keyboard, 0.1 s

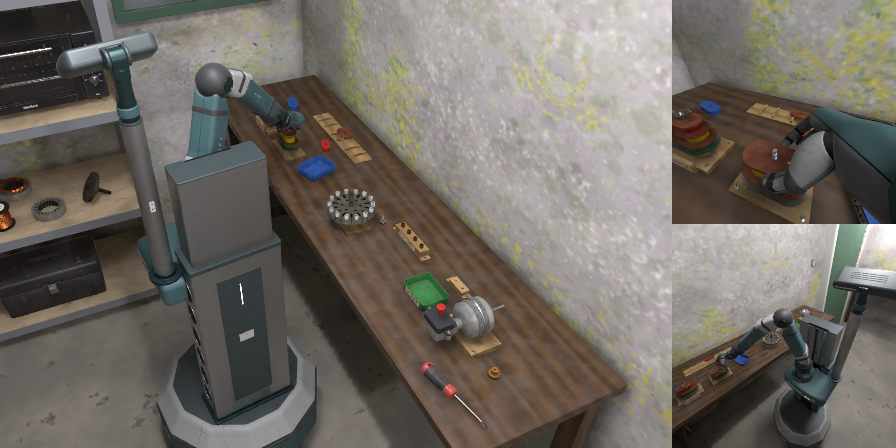R -167 1143 1972, -27 80 53, 90 2 44, 30, tips 15 15 124, 15 75 125, 6 45 63. Base. Camera 2035, 0 63 78, 100 0 0

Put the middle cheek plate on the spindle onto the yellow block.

> f5 x15
